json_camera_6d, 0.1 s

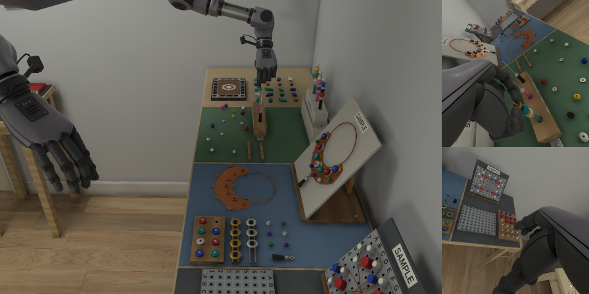R -270 35 684, 1 83 55, 87 26 -42, 96, tips 15 -12 123, 26 105 124, 5 106 125, -16 106 122, -40 102 103. L 151 -235 1515, 1 85 52, -1 -52 85, 2, tips 15 -32 109, 22 -55 110, 5 -44 67, -12 -41 60, -27 -39 54. Base. Camera 777, -1 -83 -55
{"right": {"position": [-0.270, 0.035, 0.684], "rotation": [0.494, -0.485, 0.721, 0.869, 0.264, -0.418], "gripper": 0.096, "thumb": [0.015, -0.012, 0.123], "index": [0.026, 0.105, 0.124], "middle": [0.005, 0.106, 0.125], "ring": [-0.016, 0.106, 0.122], "little": [-0.040, 0.102, 0.103]}, "left": {"position": [0.151, -0.235, 1.515], "rotation": [-1.000, 0.014, -0.005, -0.012, -0.524, 0.852], "gripper": 0.002, "thumb": [0.015, -0.032, 0.109], "index": [0.022, -0.055, 0.110], "middle": [0.005, -0.044, 0.067], "ring": [-0.012, -0.041, 0.060], "little": [-0.027, -0.039, 0.054]}, "base": [0.000, 0.000, 0.000]}

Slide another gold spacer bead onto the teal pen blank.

{"right": {"position": [-0.270, 0.035, 0.684], "rotation": [0.494, -0.485, 0.721, 0.869, 0.264, -0.418], "gripper": 0.096, "thumb": [0.015, -0.012, 0.123], "index": [0.026, 0.105, 0.124], "middle": [0.005, 0.106, 0.125], "ring": [-0.016, 0.106, 0.122], "little": [-0.040, 0.102, 0.103]}, "left": {"position": [0.151, -0.229, 1.519], "rotation": [-1.000, 0.014, -0.005, -0.012, -0.526, 0.851], "gripper": 0.000, "thumb": [0.016, -0.037, 0.107], "index": [0.022, -0.050, 0.107], "middle": [0.005, -0.044, 0.067], "ring": [-0.011, -0.041, 0.060], "little": [-0.027, -0.039, 0.054]}, "base": [0.000, 0.000, 0.000]}
